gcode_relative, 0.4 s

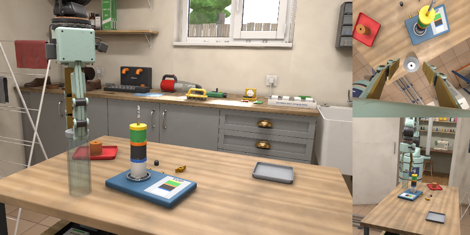R 555 -220 1033, 0 0 -100, 34 -94 0, 88. Base. Camera 689 -975 1220, 16 96 -21, 99 -16 3

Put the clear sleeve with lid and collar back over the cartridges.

G91 G1 X0.5 Y0.7 Z-18.8 A0.1 B0.2 C0.0 S53.6
